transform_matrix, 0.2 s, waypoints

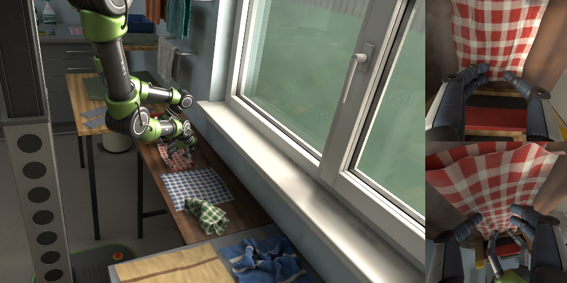R 440 142 21, -10 50 -86, -99 1 12, 47, tips 0 -33 145, 12 32 147, -12 31 147. L 426 261 20, 0 0 -100, -100 1 0, 24, tips 0 21 145, 12 -20 147, -12 -20 147. Base. Camera -38 -1076 822, 41 77 -48, 90 -42 10
right matrix: -0.068 -0.992 -0.102 0.440 -0.866 0.008 0.500 0.142 -0.496 0.123 -0.860 0.021; gripper: 0.047; thumb: 0.000 -0.033 0.145; index: 0.012 0.032 0.147; middle: -0.012 0.031 0.147
left matrix: -0.005 -1.000 -0.002 0.426 -1.000 0.005 -0.003 0.261 0.003 0.002 -1.000 0.020; gripper: 0.024; thumb: 0.000 0.021 0.145; index: 0.012 -0.020 0.147; middle: -0.012 -0.020 0.147
base: 0.000 0.000 0.000

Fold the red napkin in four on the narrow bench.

right matrix: -0.068 -0.992 -0.102 0.439 -0.865 0.008 0.501 0.143 -0.496 0.122 -0.859 0.021; index: 0.012 0.032 0.146
left matrix: -0.005 -1.000 -0.002 0.427 -1.000 0.005 -0.003 0.261 0.003 0.002 -1.000 0.017
